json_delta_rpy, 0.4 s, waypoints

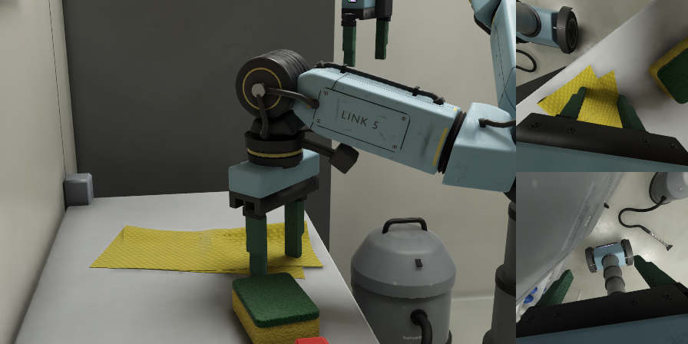R 356 11 1133, 0 0 -100, 0 -100 0, 110. L 156 574 974, 0 -1 -100, 4 100 -1, 56. Camera -294 1190 1314, 59 -76 -29, -79 -61 -1

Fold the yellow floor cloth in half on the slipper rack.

{"right": {"position": {"x": 0.1, "y": 0.5, "z": 0.0}}, "left": {"position": {"x": -9.9, "y": -5.2, "z": 10.2}, "rotation": {"roll": -0.2, "pitch": 0.1, "yaw": -0.4}}}
